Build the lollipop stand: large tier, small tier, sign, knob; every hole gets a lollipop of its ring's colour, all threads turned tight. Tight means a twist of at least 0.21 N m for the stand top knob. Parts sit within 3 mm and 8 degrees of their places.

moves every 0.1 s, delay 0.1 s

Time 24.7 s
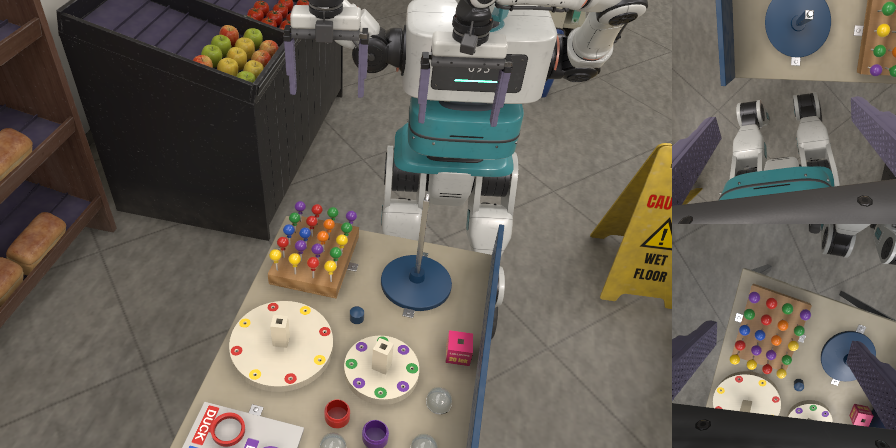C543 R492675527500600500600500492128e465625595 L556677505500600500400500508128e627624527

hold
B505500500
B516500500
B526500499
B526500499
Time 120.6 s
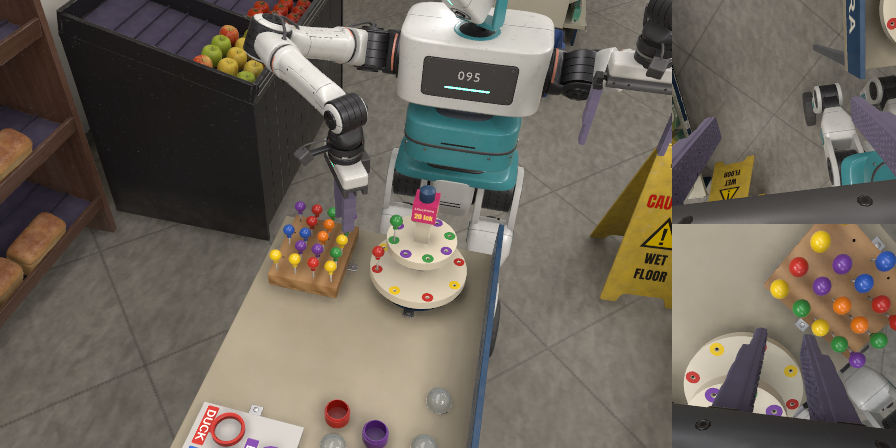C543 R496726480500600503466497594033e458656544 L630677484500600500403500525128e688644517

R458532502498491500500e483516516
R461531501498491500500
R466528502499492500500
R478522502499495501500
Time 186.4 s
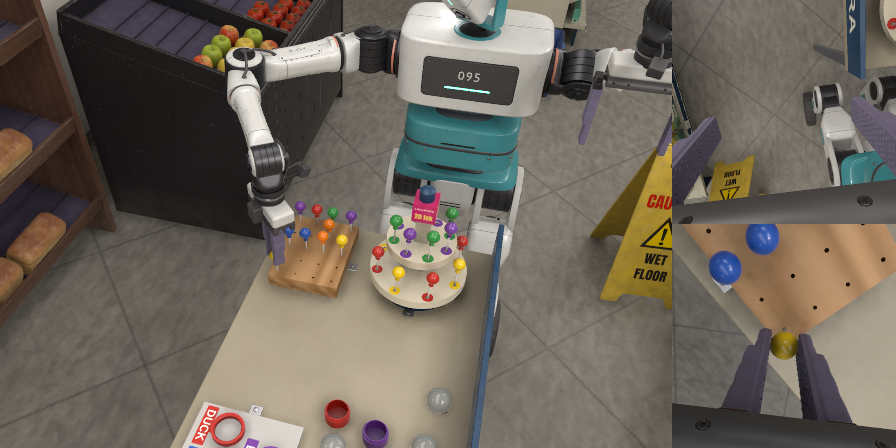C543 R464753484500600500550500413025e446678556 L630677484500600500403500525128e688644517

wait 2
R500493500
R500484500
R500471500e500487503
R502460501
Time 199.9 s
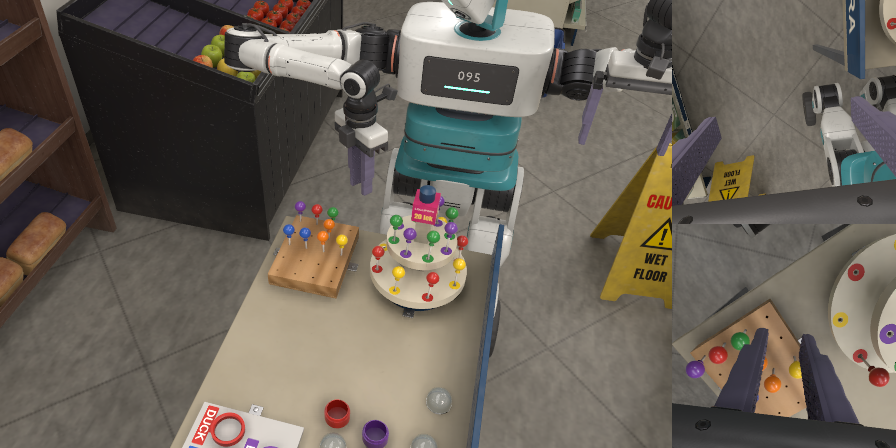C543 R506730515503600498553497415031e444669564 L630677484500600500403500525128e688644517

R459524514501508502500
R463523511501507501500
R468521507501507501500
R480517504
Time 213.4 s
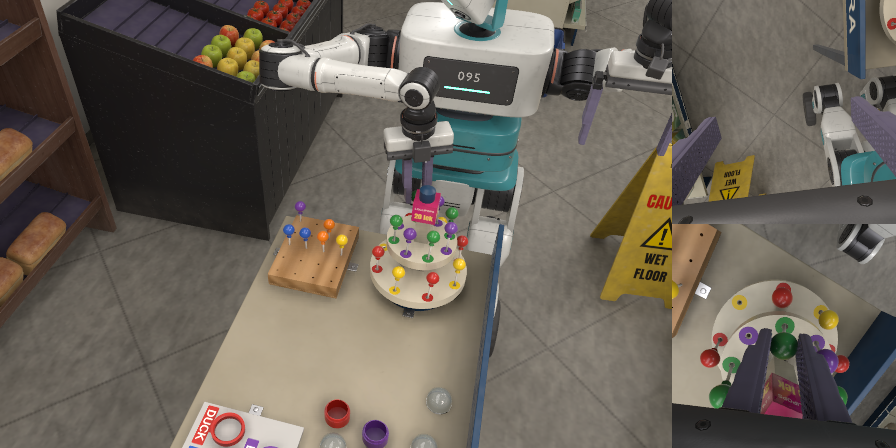C543 R539721497507600502599493511025e469662530 L630677484500600500403500525128e688644517

R500502500501500500506
R500501500
R500501500500500500500
hold
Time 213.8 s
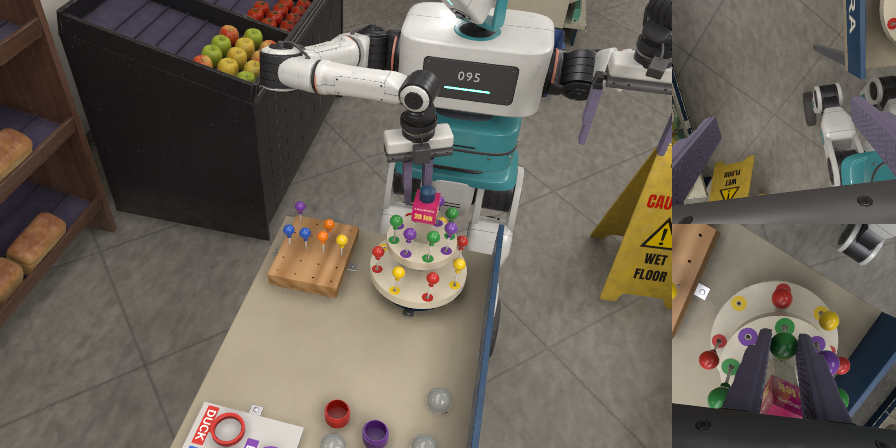C543 R539722497507600502599493511032e469662530 L630677484500600500403500525128e688644517

hold
hold
hold
R500494500
R500485500
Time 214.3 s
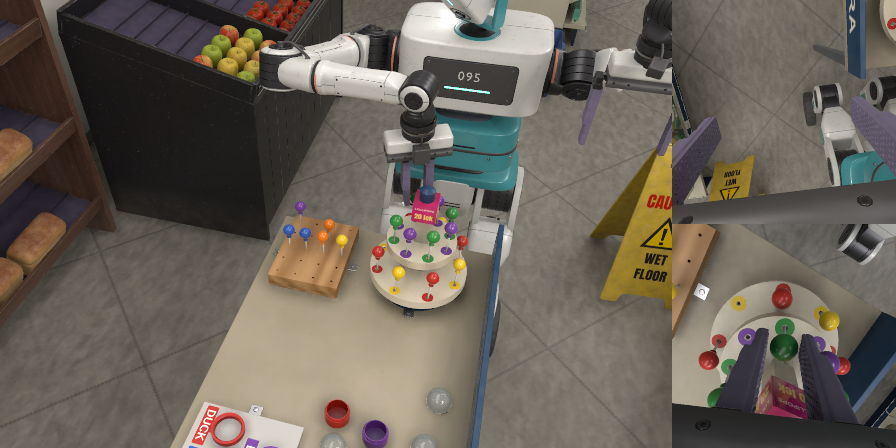C543 R539721497507600502599493511031e469662530 L630677484500600500403500525128e688644517

R500474500
R499466500
R493469500500502501500
R486480500500504501503e496488509
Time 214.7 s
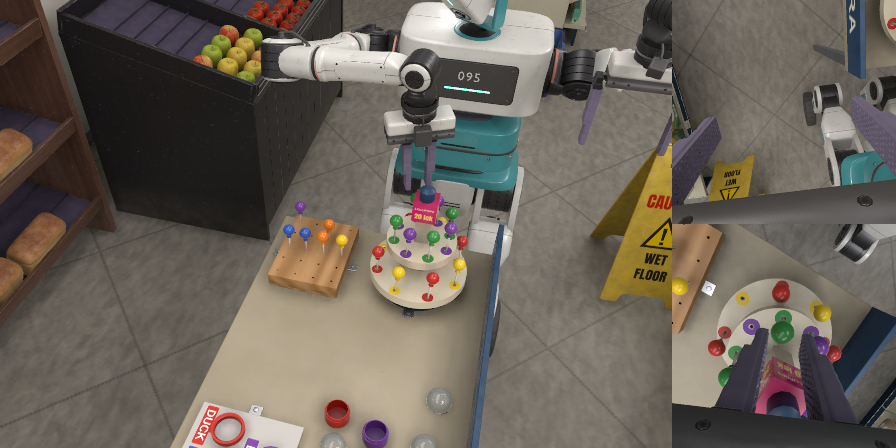C543 R538708496506600502599494509031e470656531 L630677484500600500403500525128e688644517

R476498500500506501500
R467516500500508502500
R464529500500508502500
R466534500500508502500
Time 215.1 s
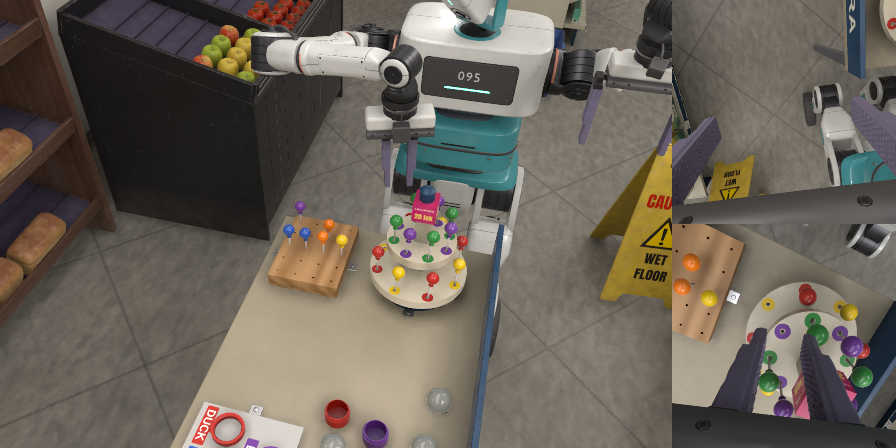C543 R525713496504600501600496499034e462659538 L630677484500600500403500525128e688644517

R467536500500508502500
R468537500500508502500
R469538500500508502500e484516517
R470538500500507502500e486516516
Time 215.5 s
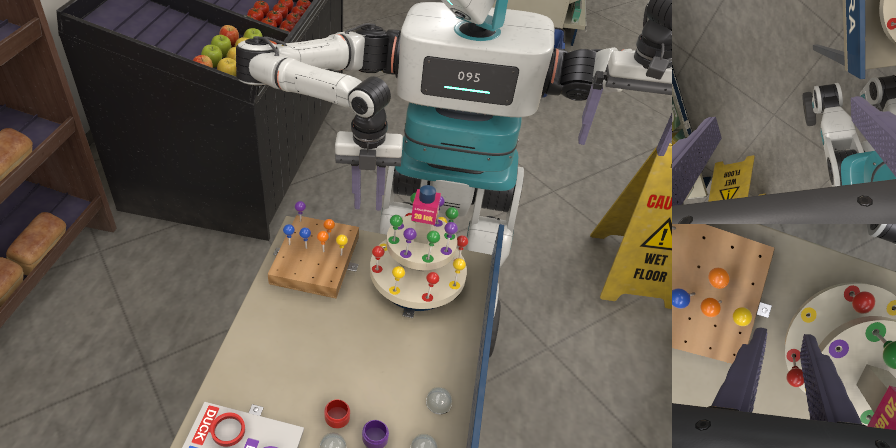C543 R511730496502600501599498486034e453668545 L630677484500600500403500525128e688645517

R472535500499506501500e488514516
R475532500499506501500e490513514
R485524500
R494516500500502501500
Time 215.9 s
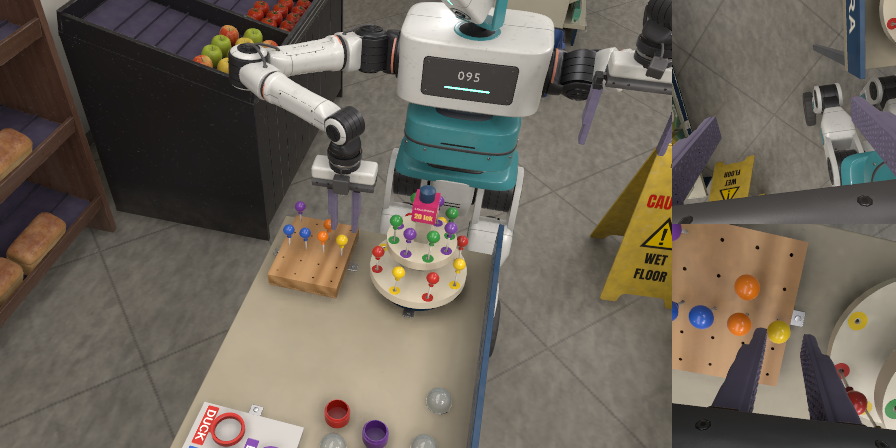C543 R500744496501600500598499478034e449674551 L630677484500600500403500525128e688644517

R499508500
hold
hold
R500506499
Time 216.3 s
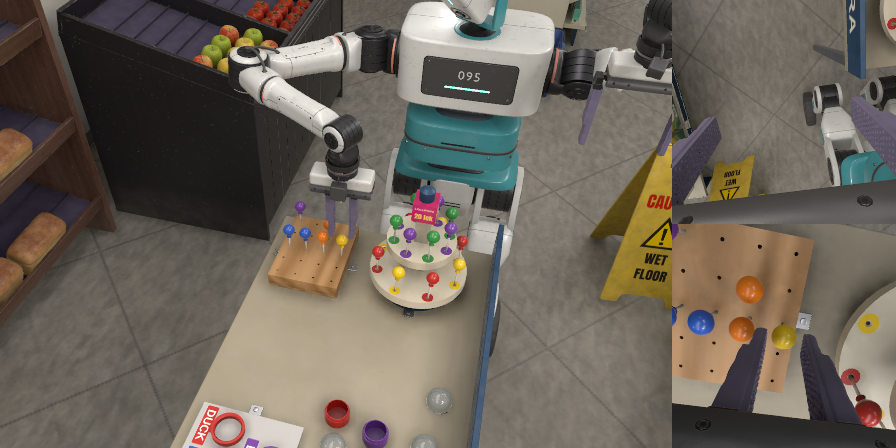C543 R500746496500600500597500477034e449675551 L630677484500600500403500525128e688644517

R501513499
R501516499
R500513500
R500507500
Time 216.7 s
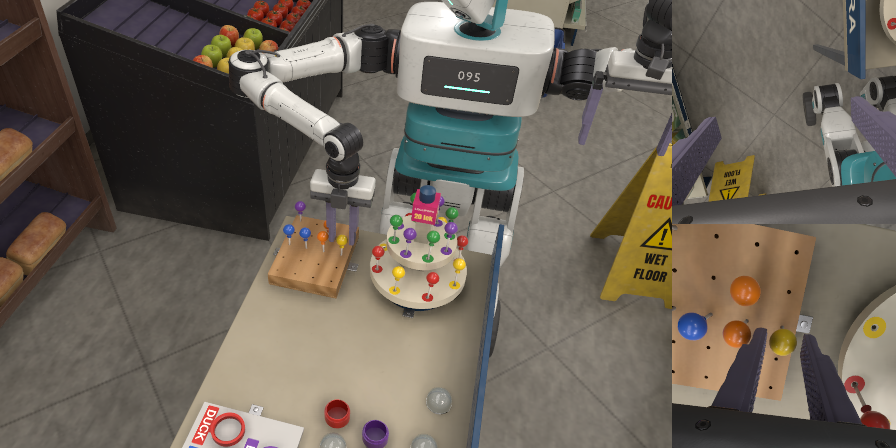C543 R500752496500600500597500477034e449677550 L630677484500600500403500525128e688644517

hold
hold
R500500500500500500487
hold
hold
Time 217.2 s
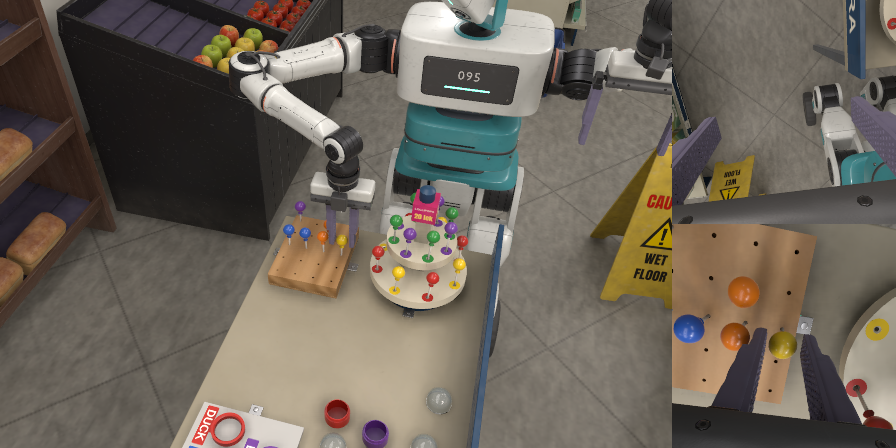C543 R500752496500600500597500477028e449677550 L630677484500600500403500525128e688644517

hold
hold
hold
R500494500
R500485500
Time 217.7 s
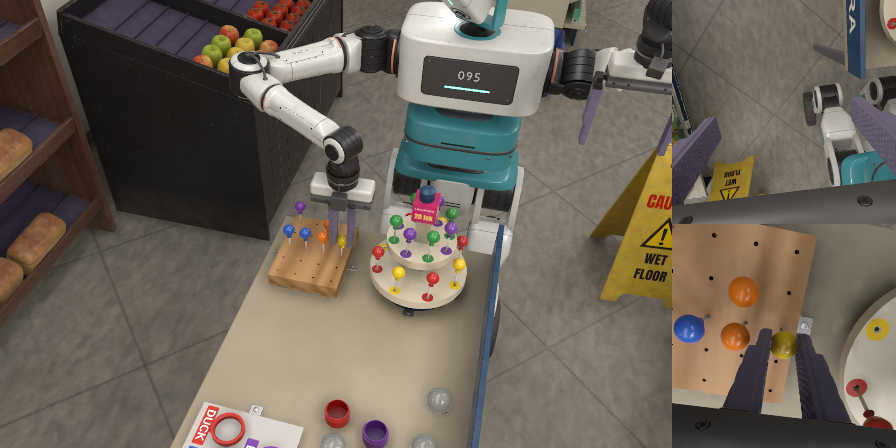C543 R500751496500600500597500477024e449677550 L630677484500600500403500525128e688644517

R500472500
R501462500500498500500
R507463500501492499500
R514471499501485499500
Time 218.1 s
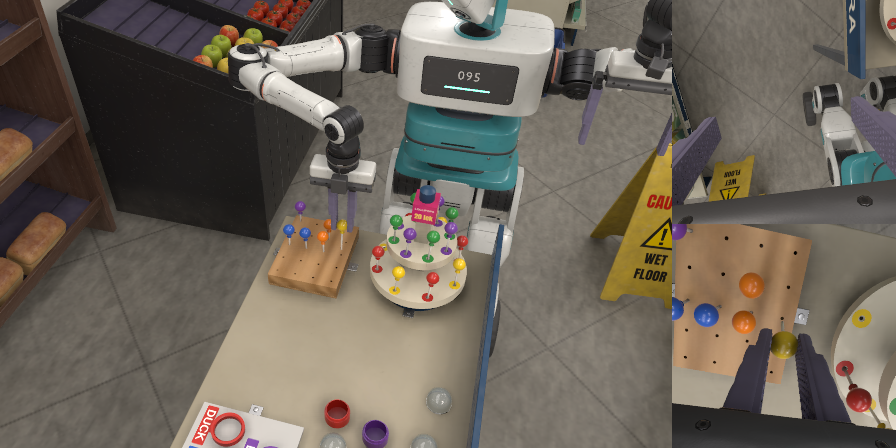C543 R501737496501600500598500483024e450672550 L630677484500600500403500525128e688644517

R521483498501478499500e510490486
R527493499502473498500e512495482
R529498499502470497500e513498481
R529499499501469497500
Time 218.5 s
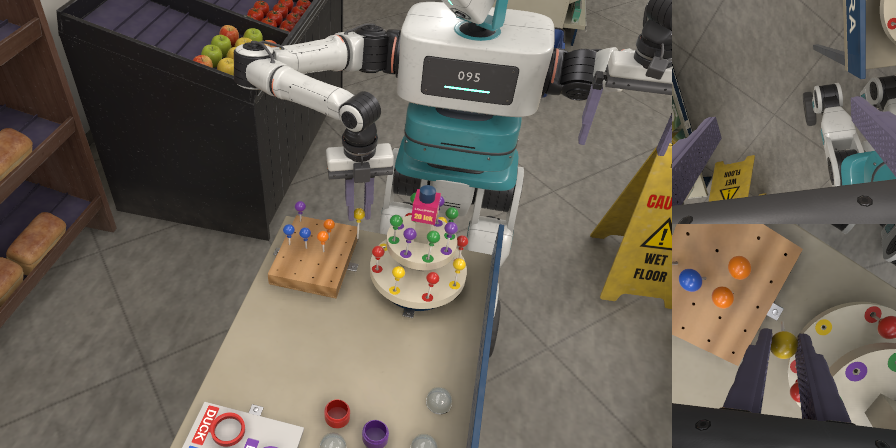C543 R512732495502600503597497522024e455669543 L630677484500600500403500525128e688644517

R527499499501472497500
R524500499501475497500
R516502499500483498500
R508505499500491499500
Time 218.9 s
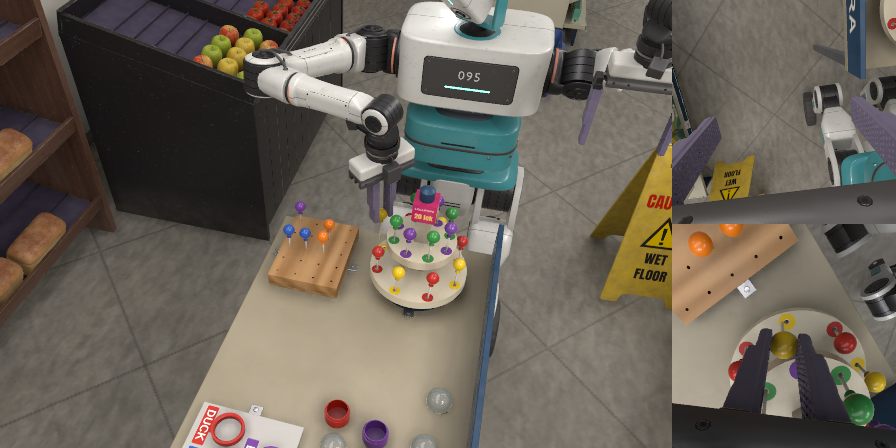C543 R523732495504600506583493556024e460670536 L630677484500600500403500525128e688644517

hold
R501502500
hold
R500500500
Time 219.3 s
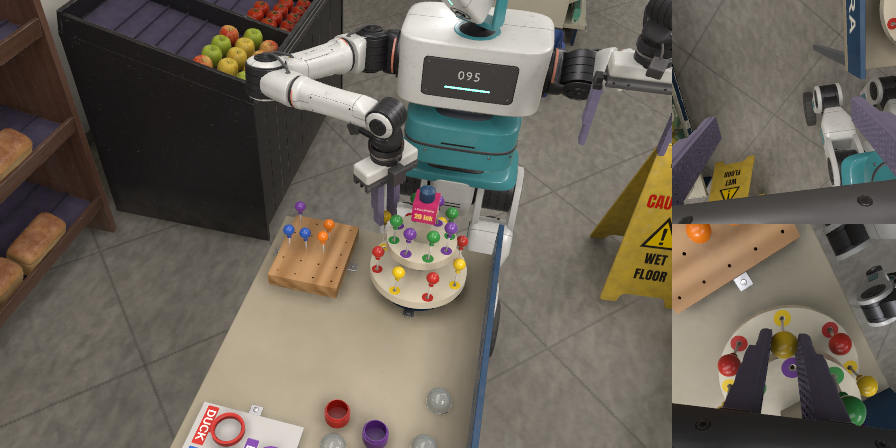C543 R523733495505600506581493558024e460671536 L630677484500600500403500525128e688644517

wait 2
R499506500500500498500
R499512500501500497500
R500515500
R500515500500500499500
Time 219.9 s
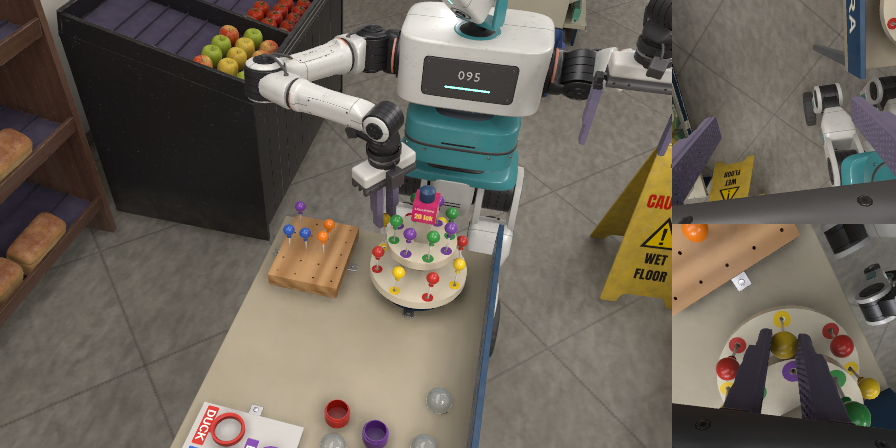C543 R523737495507599507581490558024e459673536 L630677484500600500403500525128e688644517

R501513500
R500510500
R500508500
R500505500500500500510
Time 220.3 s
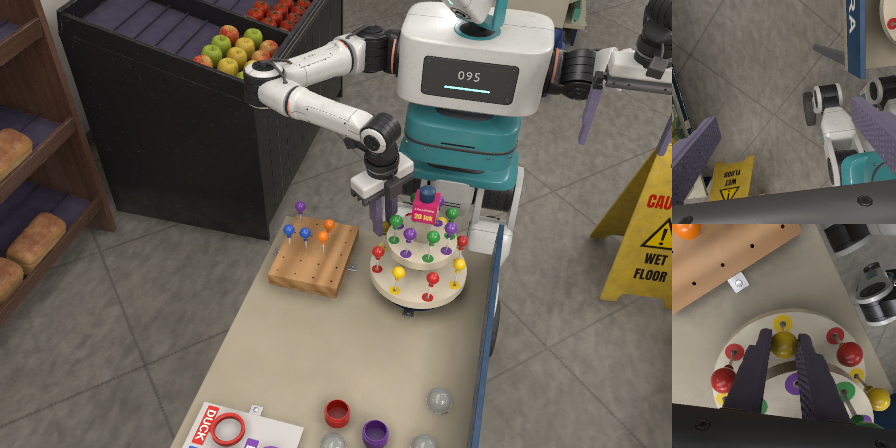C543 R523742495508599507581490558024e459676536 L630677484500600500403500525128e688644517

R500502500500500500509
hold
hold
hold
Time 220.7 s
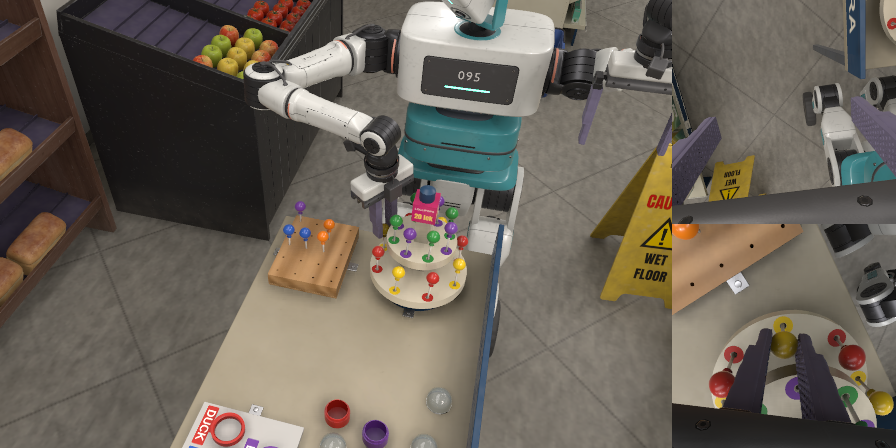C543 R523743495508599507581489558033e459676536 L630677484500600500403500525128e688644517

hold
hold
hold
R500494500
R500485500
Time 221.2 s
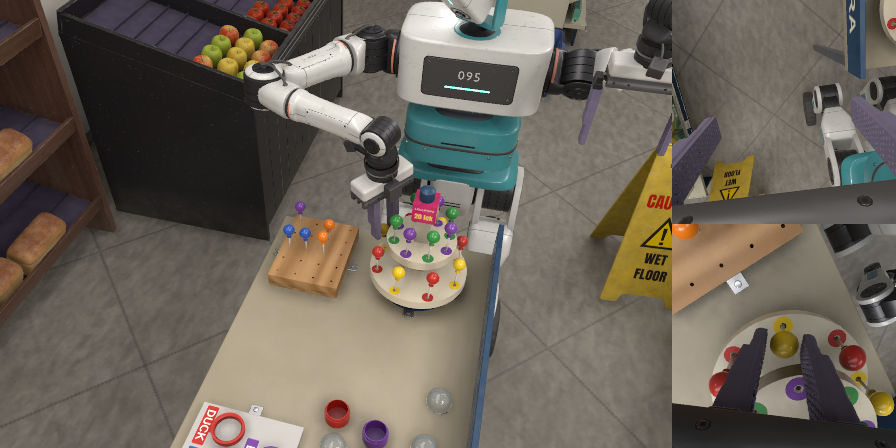C543 R523742495508599507581489558033e459676536 L630677484500600500403500525128e688644517

R500473500e501485501
R498466502500501500500e501480503
R490470506500503501500
R480481512500506501500
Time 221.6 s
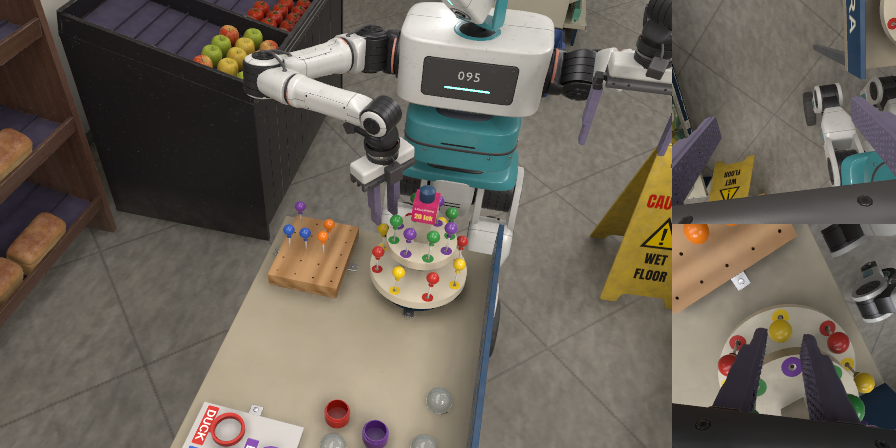C543 R521729496507600506582490557033e458669539 L630677484500600500403500525128e688645517

R471496519500510502500
R464509523499512503500
R460515525499513502500
R459516525500513502500
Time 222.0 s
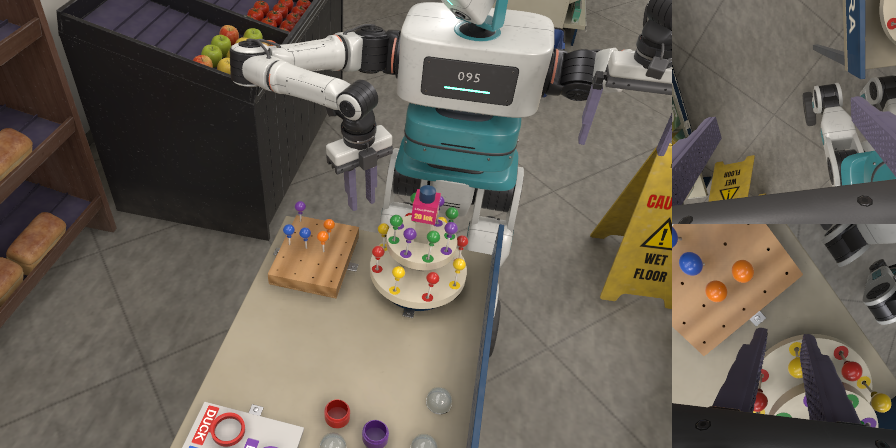C543 R506731505506600503591494542033e448672554 L630677484500600500403500525128e688645517

R460515525500513503500
R460515525499513503500
R460515525499513503500e488508548
R461515525499513502500e492508548
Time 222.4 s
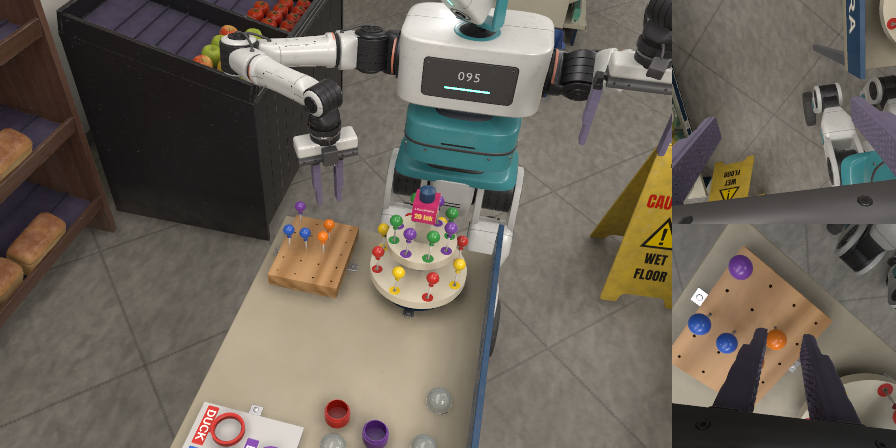C543 R488738517502600501597497522033e440676575 L630677484500600500403500525128e688645517

R466514522499511502500e496508542
R472513518500509502500
R483512510500505501500
R493511504500502501500
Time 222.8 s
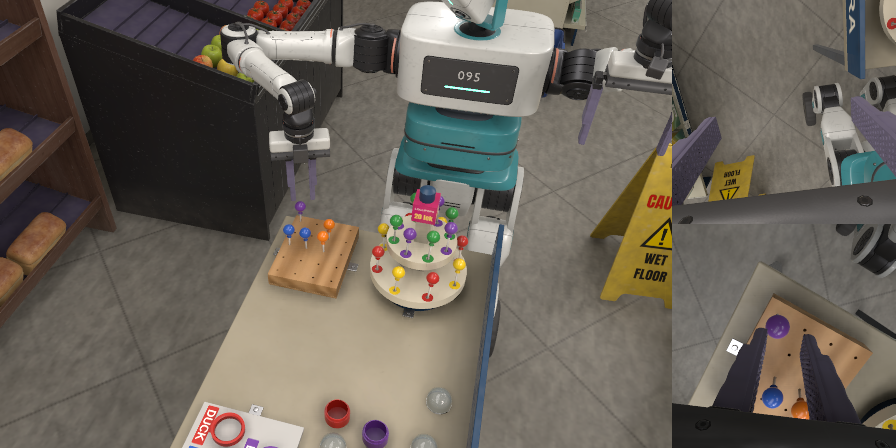C543 R476744524501600500600499509033e439679590 L630677484500600500403500525128e688644517

R498507501
hold
hold
hold
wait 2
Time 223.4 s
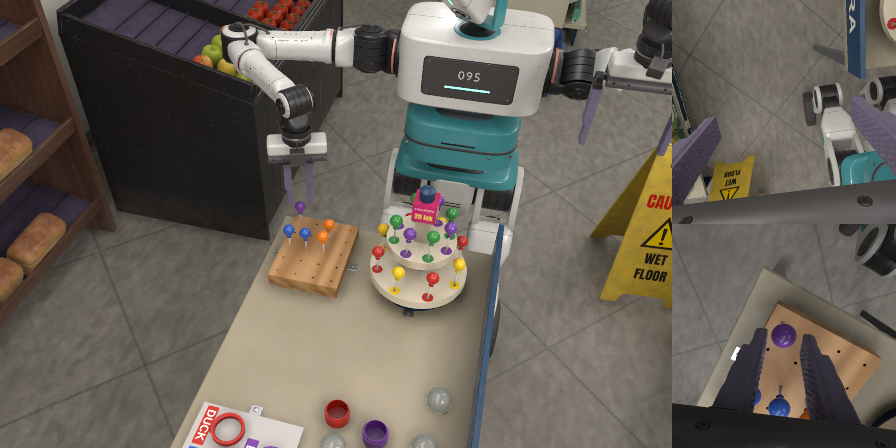C543 R475746524500600500600500508033e439680590 L630677484500600500403500525128e688644517

R501499499
hold
hold
hold
R499507500
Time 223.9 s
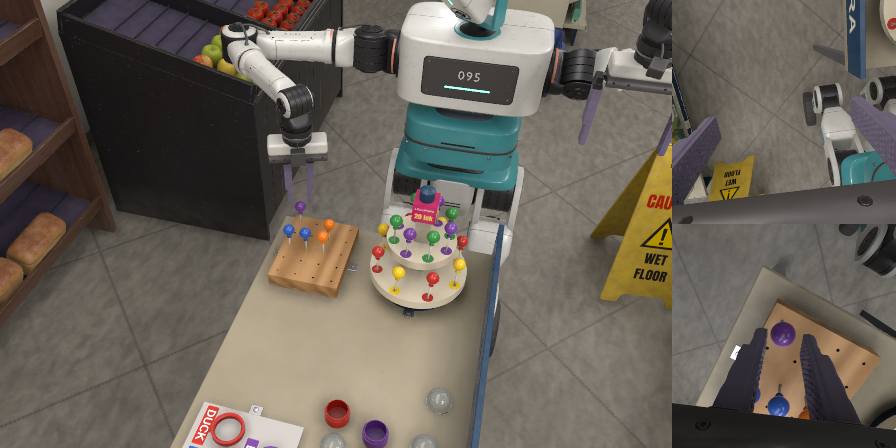C543 R475746524500600500600500508033e439680590 L630677484500600500403500525128e688644517

R499514501
R499516501
R500514500
R500508500
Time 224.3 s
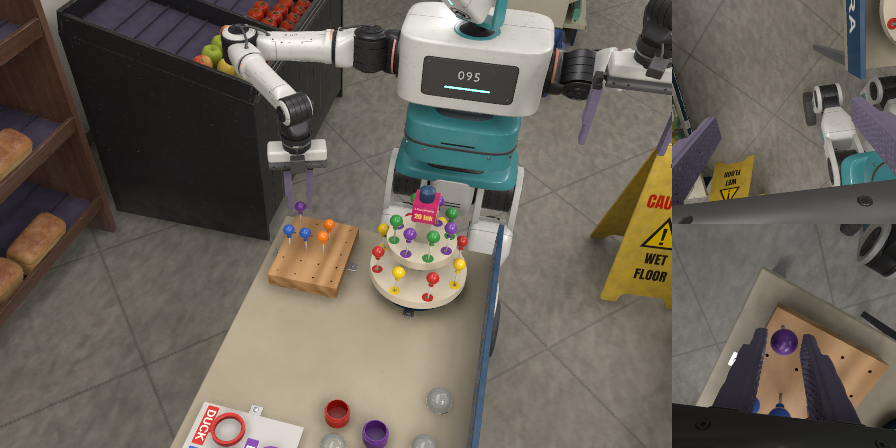C543 R475752524500600500600500508033e439681590 L630677484500600500403500525128e688644517

hold
R500500500
R500500500500500500488
hold
hold
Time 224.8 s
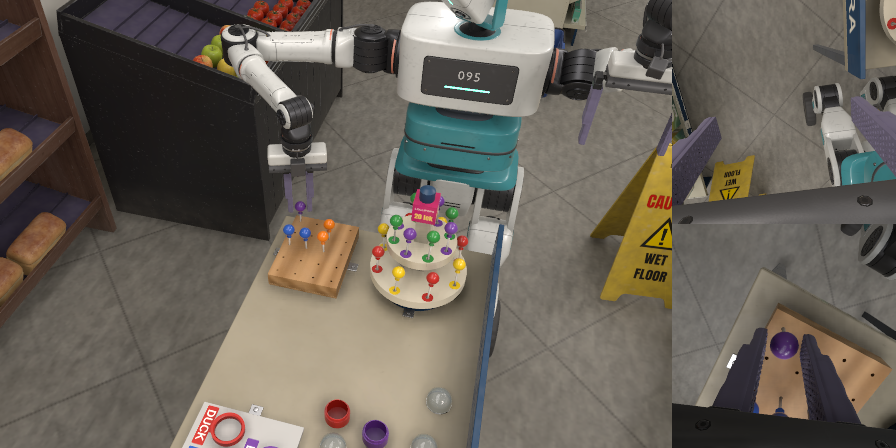C543 R475752524500600500600500508033e439681590 L630677484500600500403500525128e688644517

hold
hold
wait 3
R500493500
R500483500
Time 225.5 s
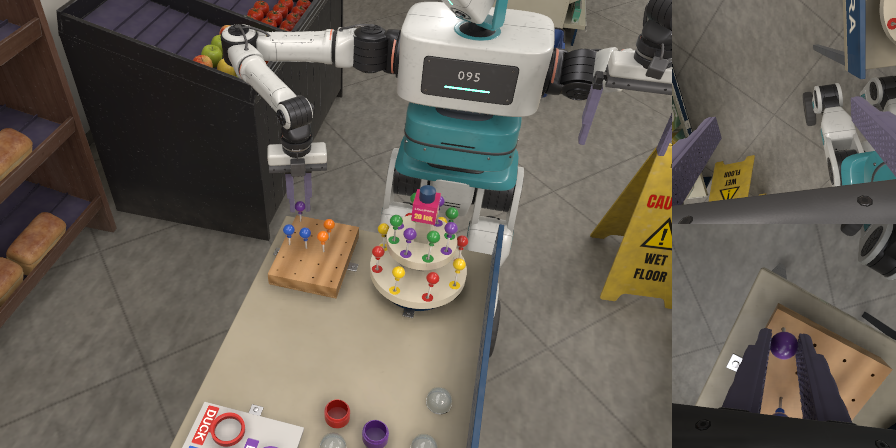C543 R475752524500600500600500508025e439681590 L630677484500600500403500525128e688644517

R501469500
R503458498
R512456493501497499500
R522460486501493499500e502484468
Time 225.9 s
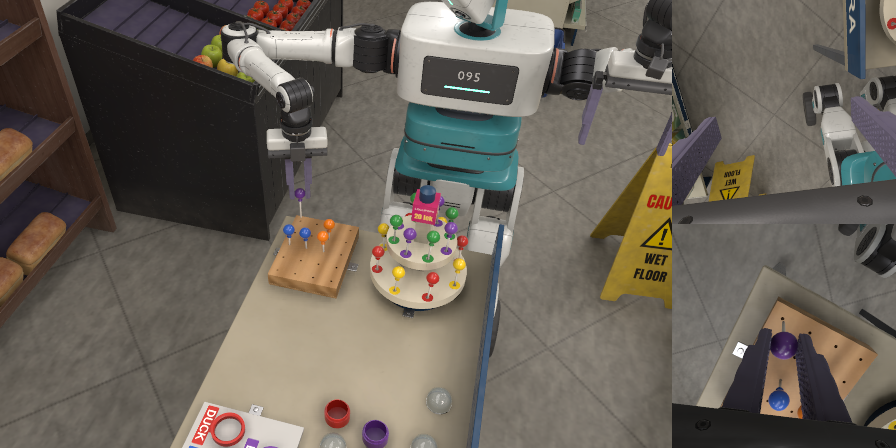C543 R476737524500600499600500509025e439678587 L630677484500600500403500525128e688644517

R532470478502490499500e505480455
R540479474502489499500
R543484472501488499500
R544484472500488498500
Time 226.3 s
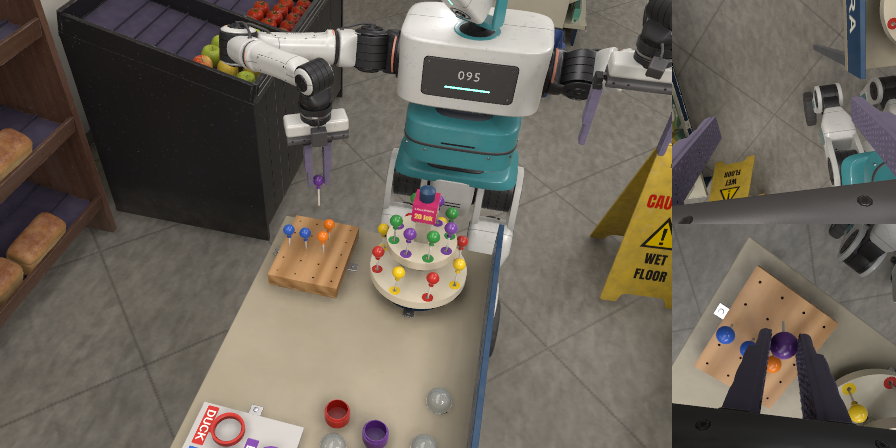C543 R492724514501600502597498524025e443670565 L630677484500600500403500525128e688644517

R544484473501488498500
R543484472501488498500
R543484472500488498500e528485459
R542484473500488498500e530486463
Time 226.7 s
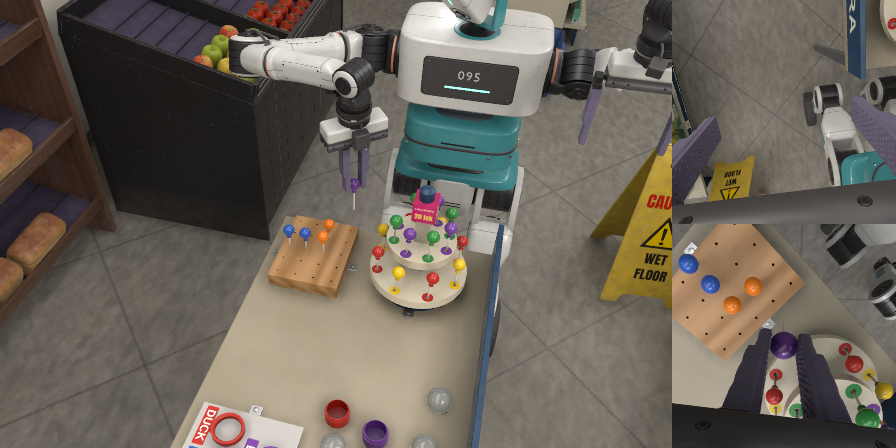C543 R511717502503600505591495542025e455663544 L630677484500600500403500525128e688644517

R540485475500489498500e531489467
R535488477500490498500e529493472
R523494485500493498500e519496483
R512501492
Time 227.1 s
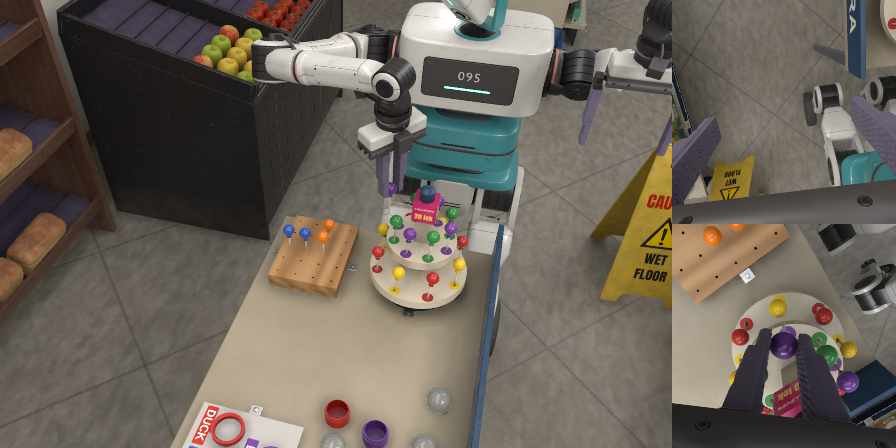C543 R528711491504600507582493556025e468660532 L630677484500600500403500525128e688644517

R504502497499499499500
hold
hold
R500501500
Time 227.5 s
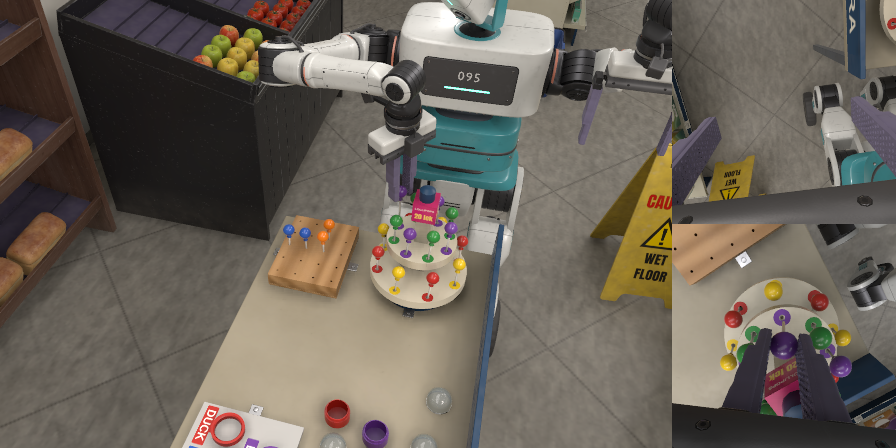C543 R530712490505600506581492558025e468660531 L630677484500600500403500525128e688644517

hold
R500501500
hold
hold
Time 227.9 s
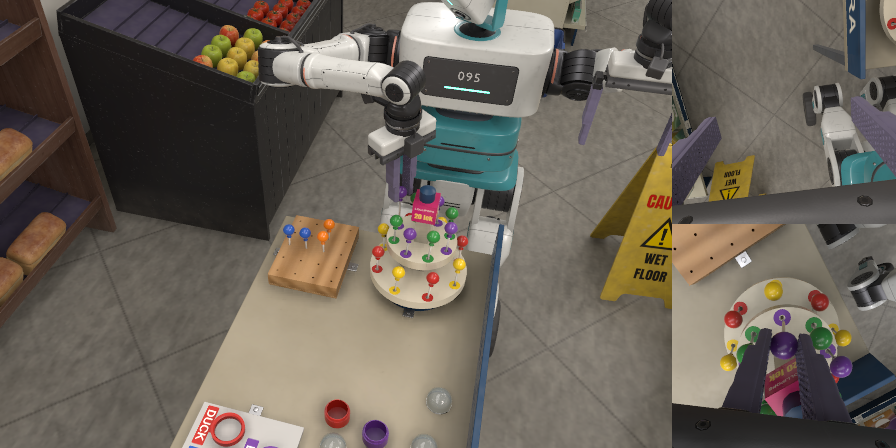C543 R530712490505600506581492558025e468660531 L630677484500600500403500525128e688644517

R499506501
R499512501
R500515500499500499500
R500515500
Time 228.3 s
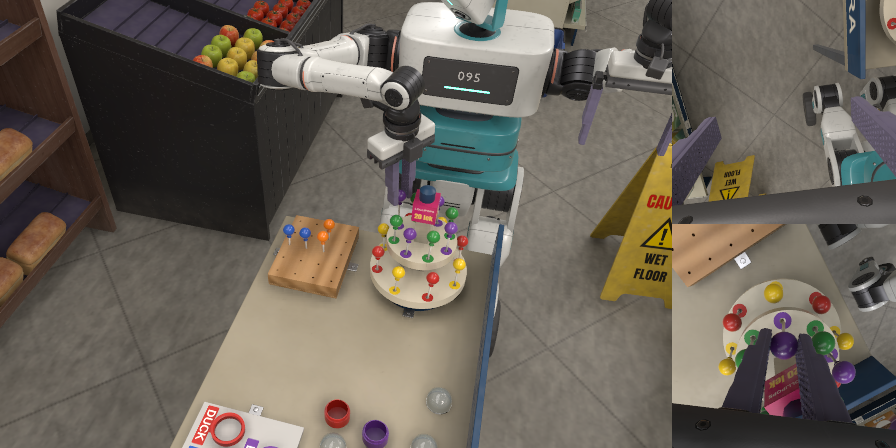C543 R530717490506600505581492558025e467663531 L630677484500600500403500525128e688644517

R500513500
R500511500
R500508500
R500504500500500500510
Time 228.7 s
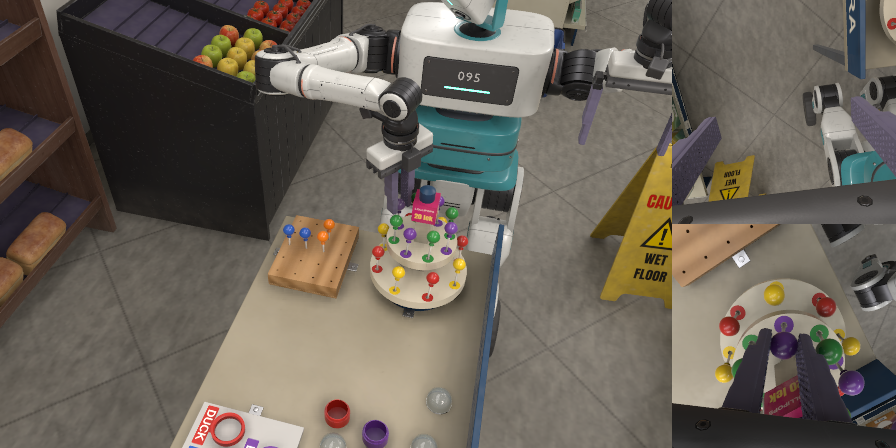C543 R530721490506600505581492558025e466665531 L630677484500600500403500525128e688644517

R500502500500500500506
hold
hold
hold
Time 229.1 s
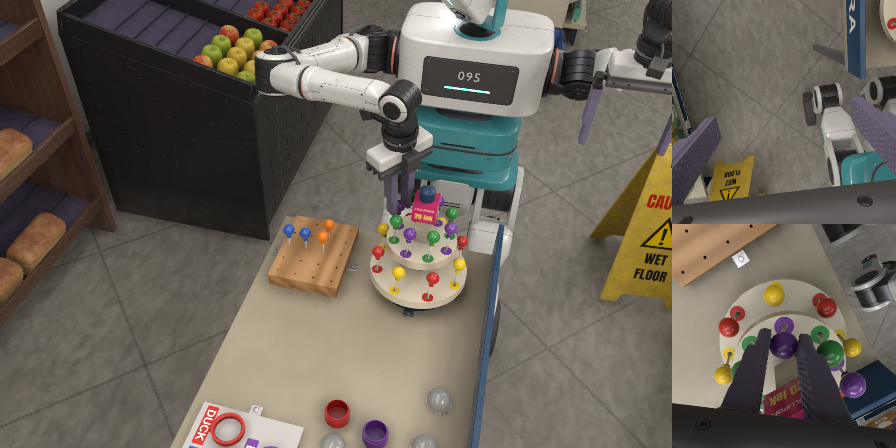C543 R530722490506600505581492558031e466665531 L630677484500600500403500525128e688644517

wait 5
R500499500
hold
hold
hold
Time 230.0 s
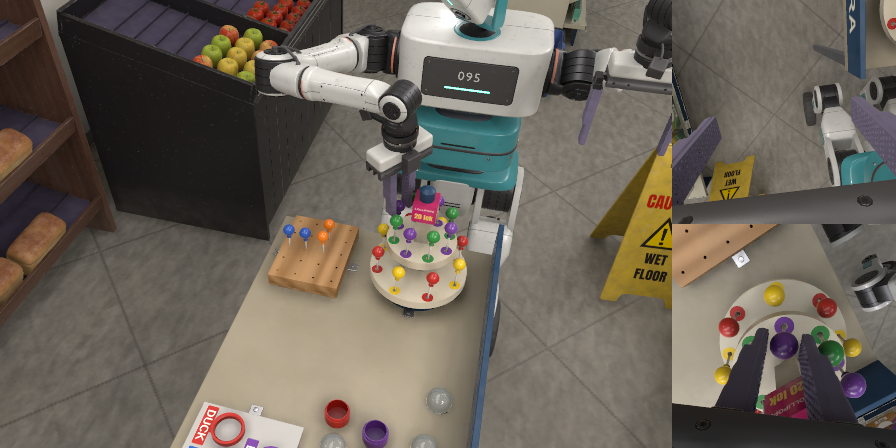C543 R530722490506600505581492558031e466665531 L630677484500600500403500525128e688644517

R500494500
R500487500
R500476500
R499467501500501500509
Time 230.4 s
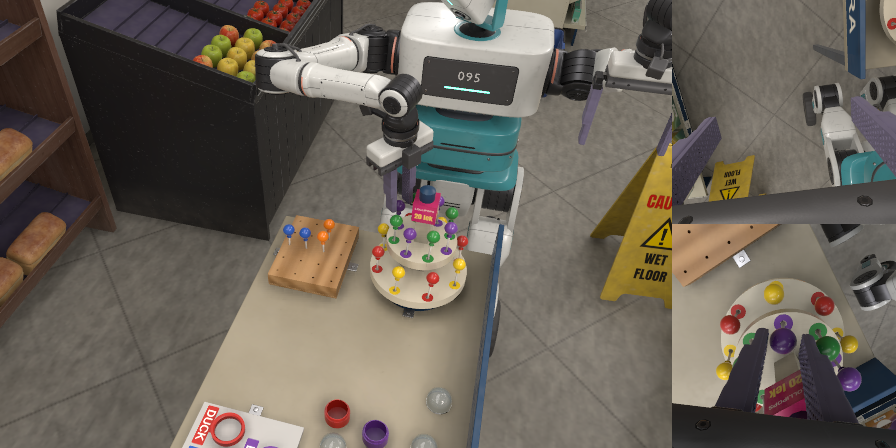C543 R530716490506600505581492558031e467663531 L630677484500600500403500525128e688644517

R494464504500502501500
R486467509500505502500e496482511
R476477516499509502500e485486521
R468487522498512503500
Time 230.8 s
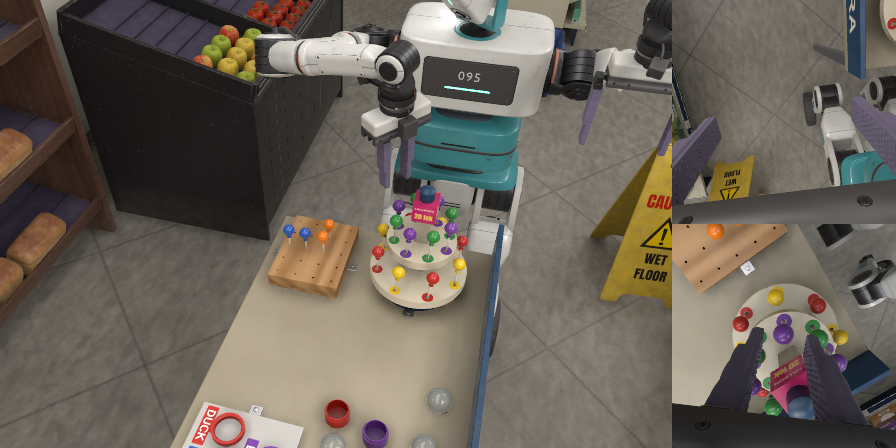C543 R524702494504600504586494551040e464656537 L630677484500600500403500525128e688644517

R466493524498513503500
R471495522499512503500
R479497517499509502500
R488498510499505502500
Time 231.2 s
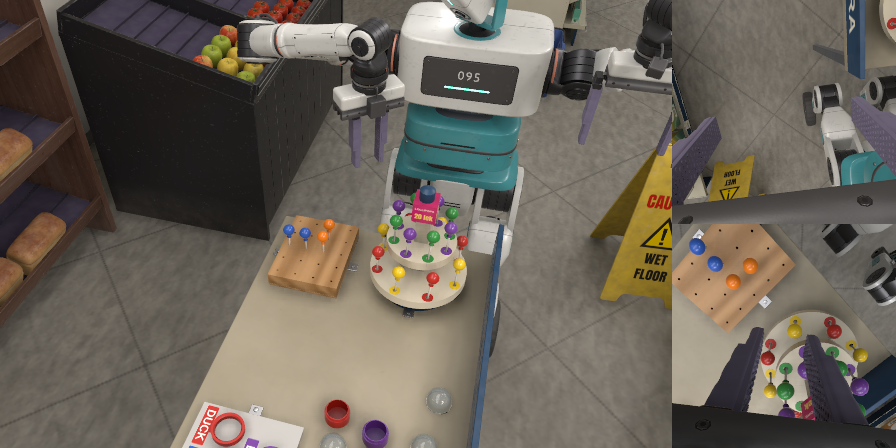C543 R511699504501600500594499535040e455656548 L630677484500600500403500525128e688644517

R494499504500502501500
hold
hold
hold
